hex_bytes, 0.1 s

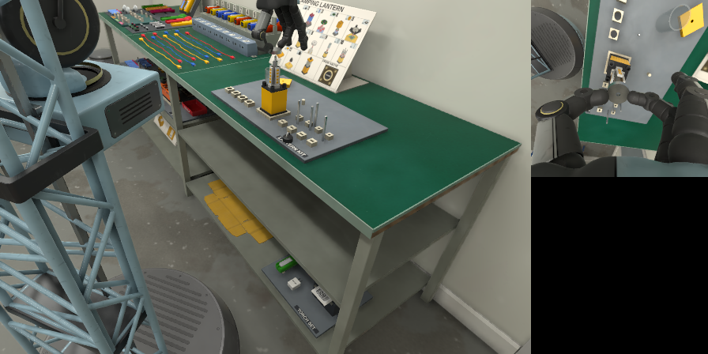R 35 274 990, 2 100 2, 68 -3 73, 28, tips 0 -29 158, 30 94 177, 0 22 160, -30 95 177. Camera 1288, 1 60 80, 100 -2 0

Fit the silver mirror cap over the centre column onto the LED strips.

800800800800800800E95800800800800800800800800800800800800
